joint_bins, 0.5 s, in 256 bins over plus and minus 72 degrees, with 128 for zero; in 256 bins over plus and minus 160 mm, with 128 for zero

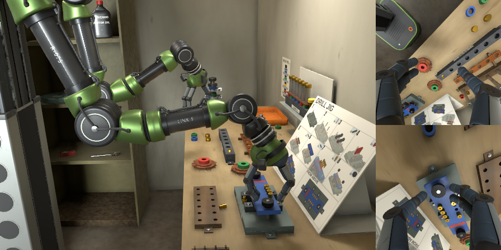R joints 0 15 84 -16 -62 -155, 623 -247 96, 0 0 -100, -93 37 0, 43, tips 0 -31 145, 12 30 147, -12 29 146. L joints 5 -1 122 -21 -86 -151, 482 297 201, 0 0 -100, 77 64 0, 78, tips 0 48 146, 12 -47 147, -12 -47 147. Torso joints 766. Base. Camera 410 -1038 531, 2 96 -29, 100 -3 -4

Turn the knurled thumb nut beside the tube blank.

128 128 127 128 129 128 82 128 130 128 128 126 128 128 126 128 128 128 128 128 128 128 159 128 128 128 128 128 128 128 128 128 128 128 128 128
